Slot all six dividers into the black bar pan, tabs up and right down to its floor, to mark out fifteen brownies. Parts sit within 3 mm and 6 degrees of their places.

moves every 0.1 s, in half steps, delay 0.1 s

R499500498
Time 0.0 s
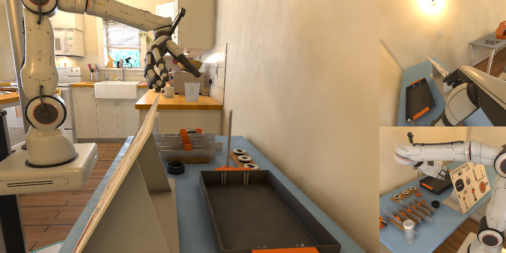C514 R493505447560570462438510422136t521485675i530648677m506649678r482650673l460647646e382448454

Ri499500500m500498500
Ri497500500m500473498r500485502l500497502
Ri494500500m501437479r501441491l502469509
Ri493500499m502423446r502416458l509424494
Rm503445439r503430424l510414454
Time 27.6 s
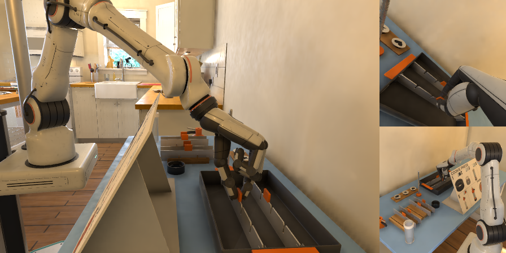C514 R530565373502598479600497498000t521556676i523577678m509564589r485561579l469559572e415459430

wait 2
Rt502510497i502490497
R499500503t500501500i500499500
Rt500499500i500501500
R498500501t500499500i500502500
R498492501500504500500t500499500
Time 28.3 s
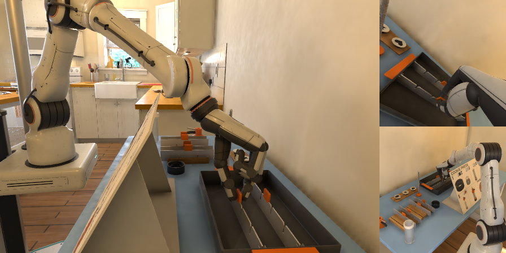C514 R530566373502598480600498498000t521553677i523578678m509564589r485561579l469559572e416460430

R499478503498510501500t500498500i499503500
R500456507497516499500t501494500i499507500m500500503r500499502l500499502
R498438516499518496500i499506500m500498510r500497509l501497507
R496442538503520493500t500496500m500499507r500499507l501498505
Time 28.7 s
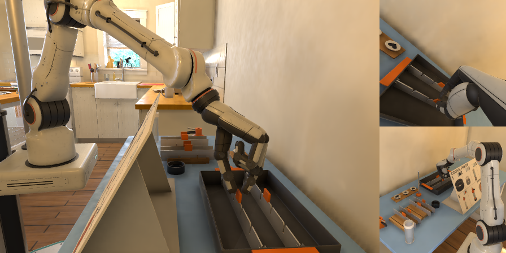C514 R531560374500598479599497489002t521549676i523583678m509564591r486560581l469559573e414458432

R495458558507522493500m500499510r500499504l501498508
R495478565509524492500m500499508r500500503
R494488564509526492500r500501504l501499506
R494496564511526491500m499500503r500500503l501500503
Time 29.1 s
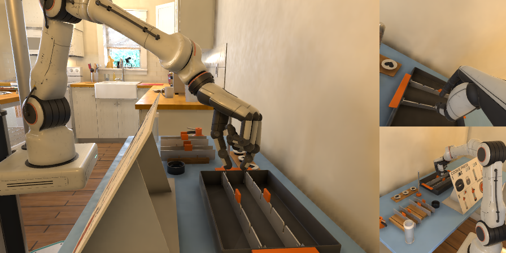C514 R530552387504599484596492472005t521547676i522585678m509562603r486558588l469556582e407454439

R492498565511526491500r500500503
R488498563512526492500
R486498562512528492500m500500501r500499502
R485498560512530492500
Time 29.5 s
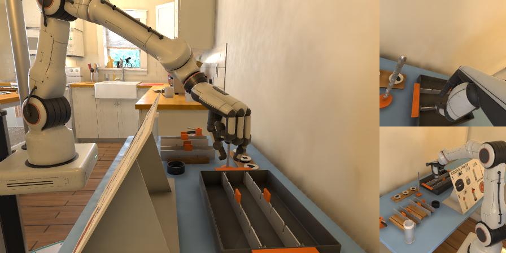C514 R528552401508599492587489452005t521547676i522585678m508562605r486559592l470556584e402452444

R483498561512530492500r500499502
R480498561512530492500
R478500558510532493500
R474500555510534493500
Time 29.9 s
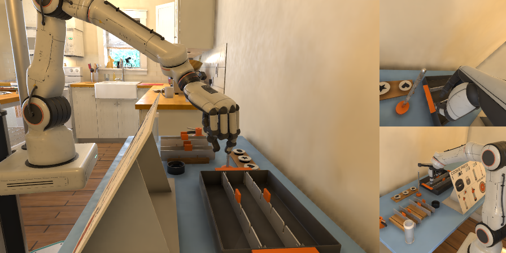C514 R524552415513599498573489433005t521547676i522585678m509562606r486557594l470556584e396450449

R470500556509536492500
R467500555509536492500
R465500556509534492500
R463500553510534493500
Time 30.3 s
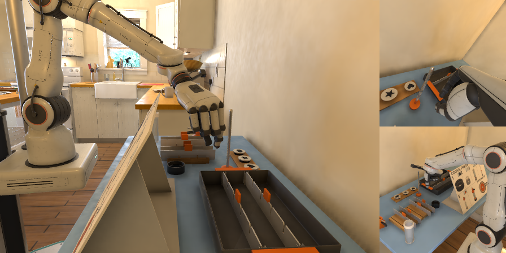C514 R518552427520598500551489415005t521547676i522585678m509562606r486557594l470556584e392449452

R460502552512534492500
R457502552512534492500
R455502551513532494500
R455502551513530494500
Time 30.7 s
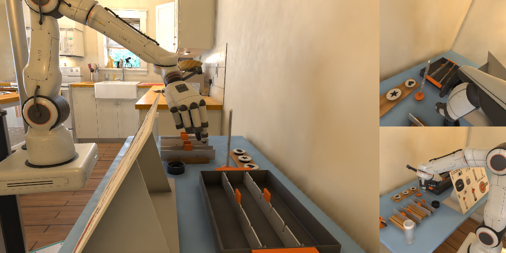C514 R509552438528596501527493404005t521547676i522585678m509562606r486557594l470556584e388448454

R454506550511528495500
R458512542509524496500
R469516533508518497500
R480524520507514500500
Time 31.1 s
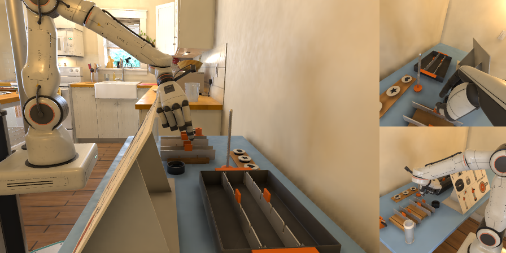C514 R501553448533594501507498400005t521547676i522585678m509562606r486557594l470556584e384448454

R491528508506510501500
R498520501
hold
hold
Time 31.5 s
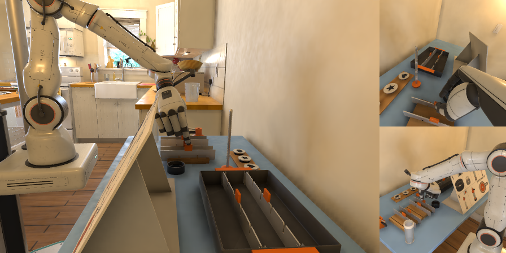C514 R499558450534594501501501400005t521547676i522585678m509562606r486557594l470556584e387448455

hold
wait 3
R501500497
hold
hold
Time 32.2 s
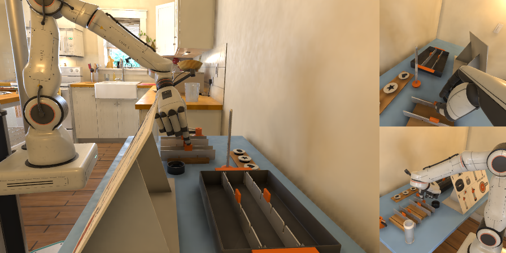C514 R499558450533594502501501400005t521547676i522585678m509562606r486557594l470556584e387448455

R498498501
R498500501t500502500i500497500
R502508503t500505500i500495500
R504520507498500501500i500495500
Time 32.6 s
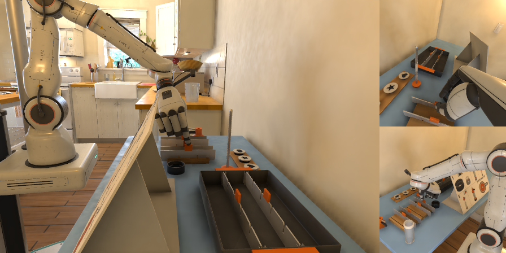C514 R499558450533594502501501400003t521548676i522584678m509562606r486557594l470556584e387448455

R503528505t500504500i500494500
R501530502t500504500i501495500
R499520498t500504500i501494500
R497508499t500499500i500498500
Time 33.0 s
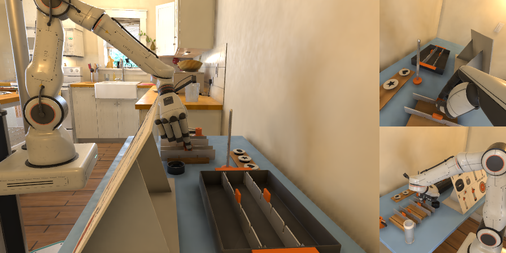C514 R500564451533595501501500400000t521553677i523578679m509562606r486557594l470556584e392449457

Rt501506498i501492497m500500498r500500499l500500499
Rt501513495i502486494m500499495r500500496l500500496
Rt502520493i503482492l501500496
Ri503483493m500500495r500500496l501501496
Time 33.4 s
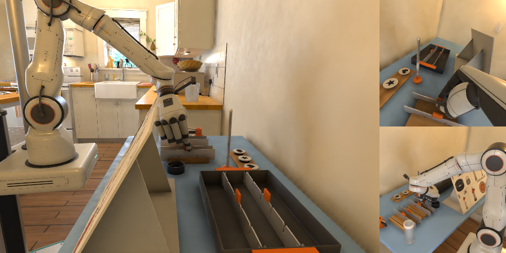C514 R500565451533594501501500400000t521554676i523576678m509561602r486557591l470556582e392449457

R500496500i503482493m500500495r500500496l501501496
R500486500t502517494r500500496
R499474498m500500496r500501496l500501497
R499456498m500500496r500501496l500501497
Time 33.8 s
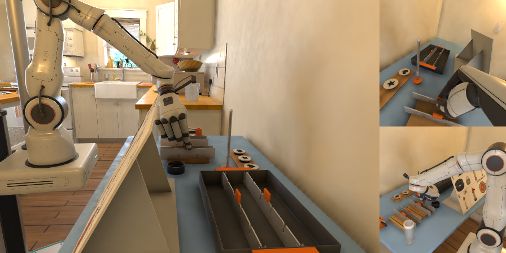C514 R500563451533594501501500400000t521554676i523576678m509561597r486557586l470557577e391449457

R499438498
R499414498m500500496r500501496l500501497
R499398496
R503390493500502500500m500501497r499501497l500501498
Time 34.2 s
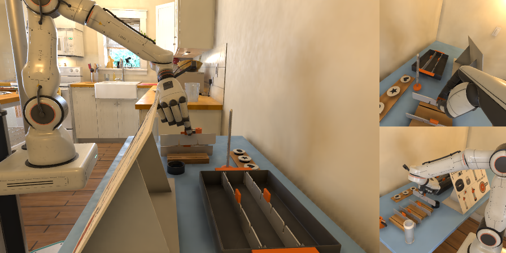C514 R500547451533594501502500400000t521555676i523576678m509562592r486558582l469558574e385448455

R505392489
R508392487m500502498r499502499
R511392481
R517396472
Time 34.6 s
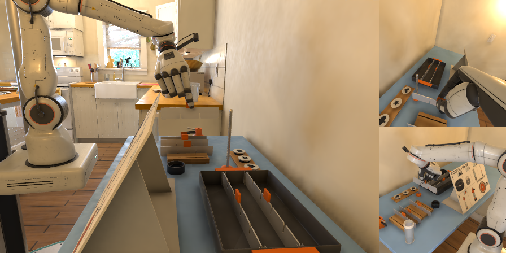C514 R501523449533594501501501400000t521555676i523576678m509563590r485560580l469559572e378448453

R522404461
R533420445500502500500
R541440428
R547460414
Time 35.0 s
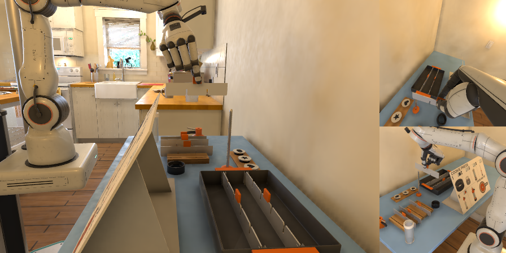C514 R507504439532595501500501400000t521555676i523576678m509564589r485560580l469559572e380448453

R546474405
R542486400499502498500
R538494398
R535504396
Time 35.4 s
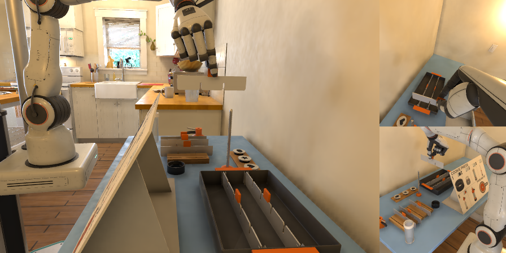C514 R517499419532595502500502400000t521555676i523576678m509564589r485560580l469559572e388449452

R531510394
R529516395499502498500
R527520396
R525528400
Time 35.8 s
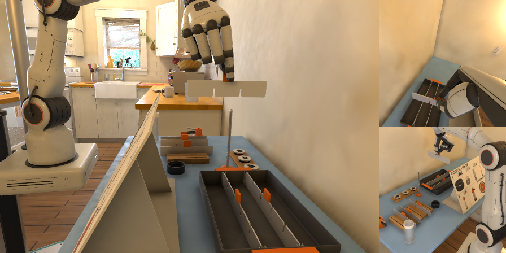C514 R525501396532595502499502400000t521555676i523576678m509564589r485560580l469559572e398450449

R523534401498504497500
R525540403
R524548405
R523556411
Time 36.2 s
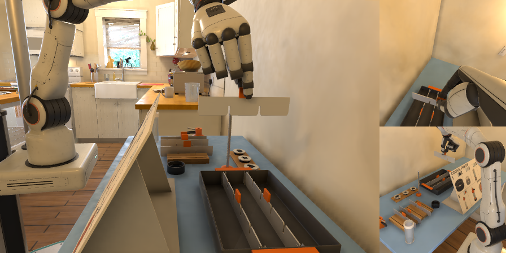C514 R531509374532595502498502400000t521555676i523576678m509564589r485560580l469559572e408454442

R523564418
R520576429
R518586440
R514594455
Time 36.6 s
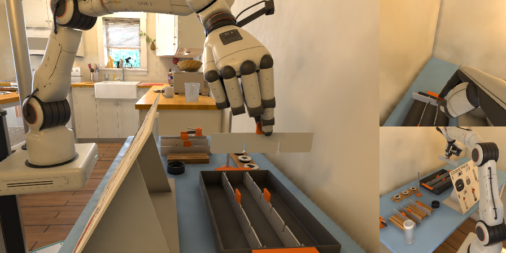C514 R536525356532595502498502400000t521555676i523576678m509564589r485560580l469559572e417459434

R511598469
R505590482
R501574494499502498500
R498554501
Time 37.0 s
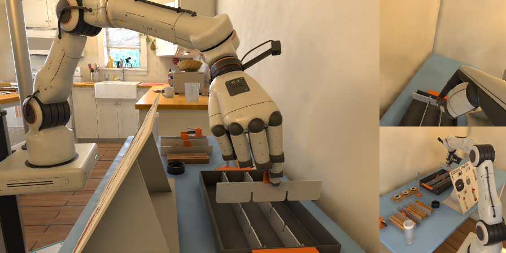C514 R539545349532595501498502400000t521555676i523576678m509564589r485560580l469559572e423464428

R498538504
R498518504
hold
hold
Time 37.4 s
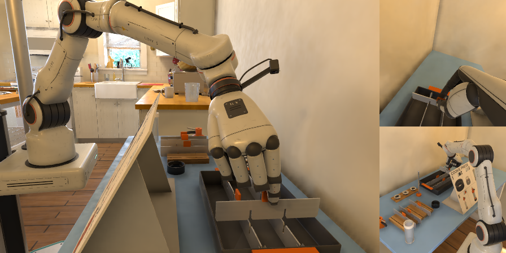C514 R539552349533594501497502400000t521555676i523576678m509564589r485560580l469559572e425466428

hold
Rt503517494r500501499
hold
hold
R497496502
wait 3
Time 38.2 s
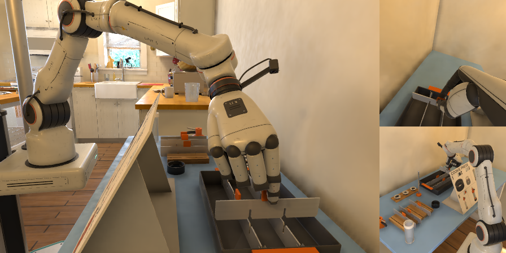C514 R538552350533594501497502400000t521555676i523576678m509564589r486561579l469559572e425466428

R502496503499500503500
R506496506498500508500
R510498508496500512500
R510500508497502514500
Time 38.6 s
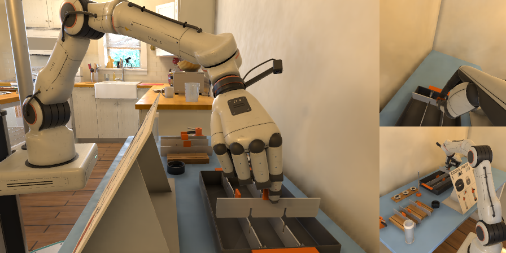C514 R540551350529596500497501400000t521555676i523576678m509564589r486561579l469559572e426467428

R506504506
R502508503499500503500
R497508499
R496506501
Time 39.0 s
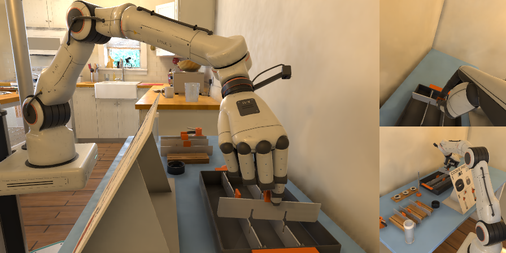C514 R541553351523597499496499400000t521555676i523576678m509564589r486561579l469559572e431470427

R497508502
R501508502
R503508501
R501508502
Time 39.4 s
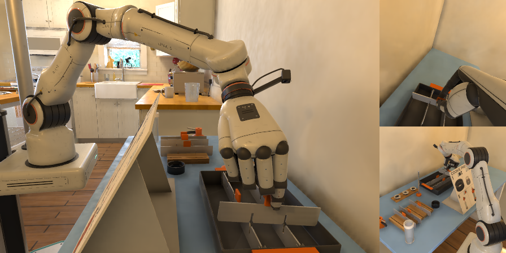C514 R541556351524597499496499400000t521555676i523576678m509564589r486561579l469559572e431470427

R498508501
R497508502
R496508501499500496500
R496508501500500493500
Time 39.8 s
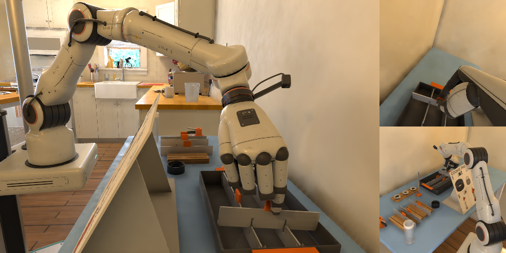C514 R541558351524597499496499400000t521555676i523576678m509564589r486561579l469559572e432471427

R496506501500500493500
R494508502501500494500
R495508503501500494500
R497510502
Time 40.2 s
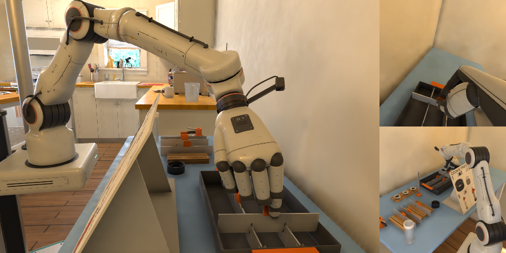C514 R540560351528596499496500400000t521555676i523576678m509564589r486561579l469559572e430469427

R498508501
R498508501
R497510502499500498500
R497510502
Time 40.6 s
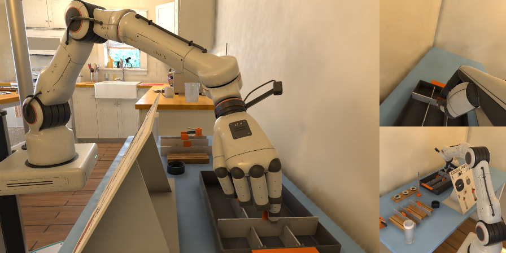C514 R540563351530596499496500400000t521555676i523576678m509564589r486561579l469559572e430469427

R498508501501500497500
R498508501
R497508502
R497506502
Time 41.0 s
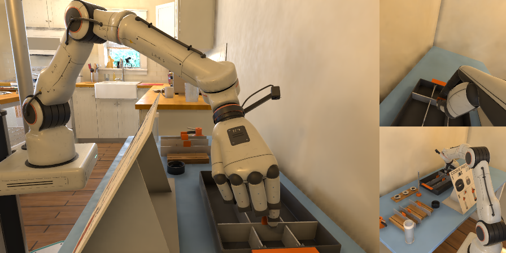C514 R540565351531595499496500400000t521555676i523576678m509564589r486561579l469559572e430470427

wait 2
Rt503514496i503486495
R498498501t501505498i501495498
Rt500499500i500501500
R498496501t500499500i499501500
R498490501t500498500i499502500
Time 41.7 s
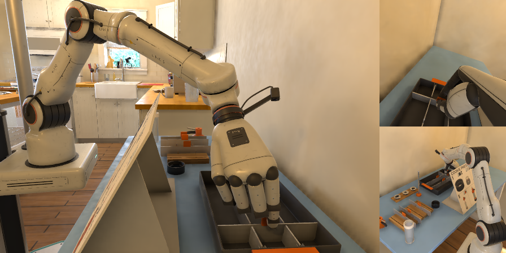C514 R540566351531595499496500400000t522554676i524577678m509564589r486561579l469559572e430470427

R498478501t500498500i500502500
R496456505t500495500i499506500m500500502r500499501l500499501
R492438517t500494500i499508500m500497505r500498506l501498505
R482434545t500496500i499506500m500499505r500498505l500498504
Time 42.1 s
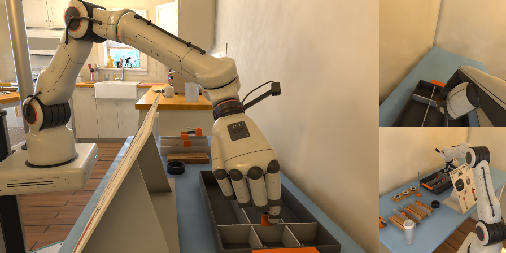C514 R540561351531595499496500400000t521551676i523580678m509564590r486561580l469559572e429468427

R473440575500498500500t500499500m500499509r500498509l501498508
R469446592
R469454595m500500504r500499506l501500504
R472456595m500500503l501500502
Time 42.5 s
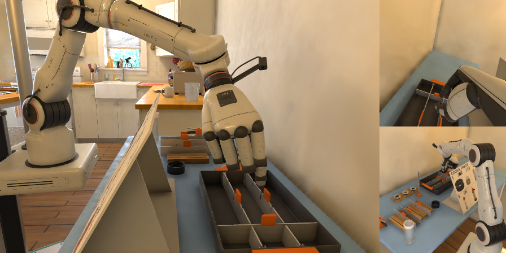C514 R535548365532595499497500400006t521547676i522586678m509562599r486558589l469556581e419460436

R472452595502498499500m500500503r500500503l501500502
R473450594l500500502
R474448591m500500503l500500502
R475448593
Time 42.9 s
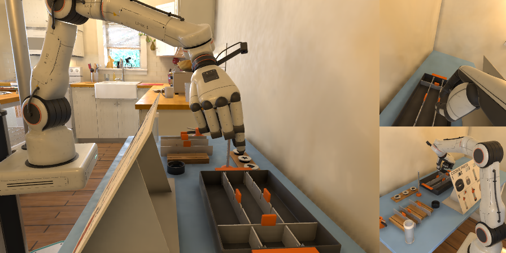C514 R529538386533594499498500400005t521547676i522586678m509562603r486557593l470556583e408453445

R475450593501498502500
R472452595
R472458595503498501500
R468466597
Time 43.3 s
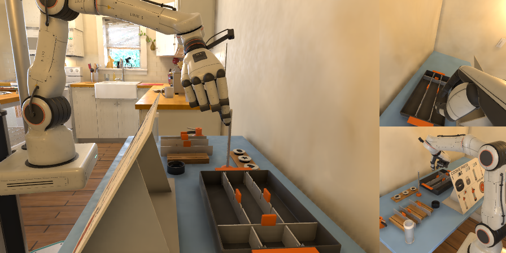C514 R523527406533594499498499400005t521547676i522586678m509562605r486557593l469556585e397450450

R466478601
R463496601503496501500
R461516597
R459536591
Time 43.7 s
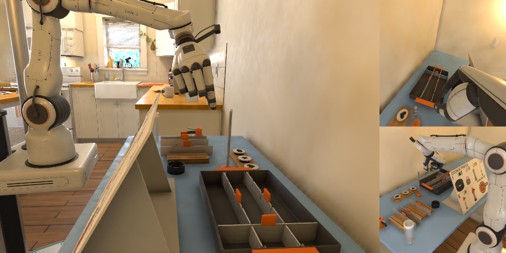C514 R516523428533594500499500400005t521547676i522586678m509562605r486557593l469556585e389449453

R461550586
R461564579
R461572571
R462578566503498501500
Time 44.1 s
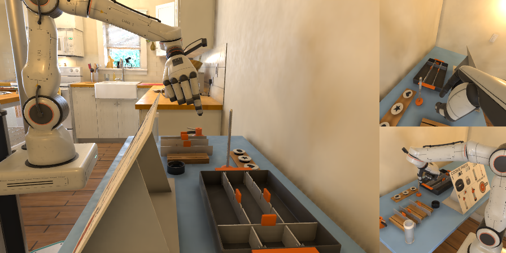C514 R507533447533594500500500400005t521547676i522586678m509562605r486557593l469556585e385448454

R465578559
R470574546
R479564533
R488550518
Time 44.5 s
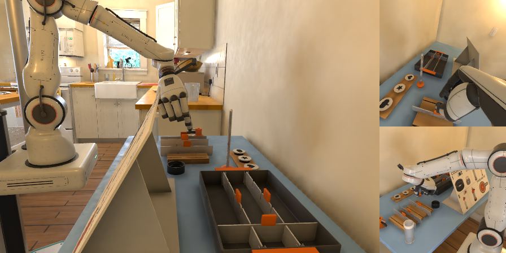C514 R499549460534594500500500400005t521547676i522586678m509562605r486557593l469556585e387448456

R493534504501498502500
R497518499
hold
hold
